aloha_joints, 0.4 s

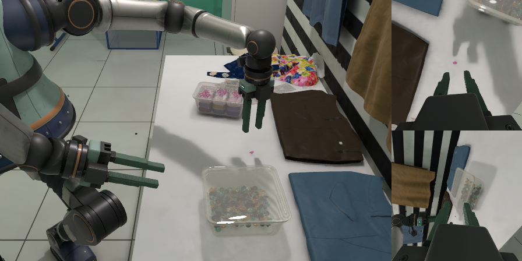R joints 113 -17 -141 113 -9 -57 -128, 390 176 157, 54 76 -37, -12 -37 -92, 28. L joints 5 76 -4 90 76 -91 -18, 362 530 94, 0 0 -100, -32 -95 0, 30. Torso joints 48. Camera 840 -161 656, -58 58 -57, 71 71 0
[0.079, 1.321, -0.066, 1.576, 1.322, -1.584, -0.310, 0.37, 1.974, -0.295, -2.456, 1.965, -0.159, -0.990, -2.230, 0.35, 0.048]

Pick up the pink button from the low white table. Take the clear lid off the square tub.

[0.106, 1.268, -0.150, 1.510, 1.269, -1.515, -0.344, 0.37, 1.563, -0.326, -2.447, 1.760, -0.346, -1.320, -2.330, 0.35, 0.047]
